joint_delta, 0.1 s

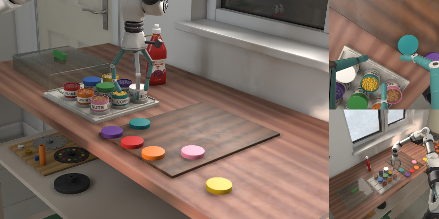R joints -5 120 -32 98 -59 52 32, 364 -566 1024, 1 0 -100, -74 67 0, 87, tips 0 -50 199, 43 25 199, -44 25 199. Torso joints 459. Base. Camera -1227 -797 1603, 93 7 -37, 9 -100 2

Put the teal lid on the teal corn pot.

R598513354538496460454501t500500500i500500500m500500500 B500500500
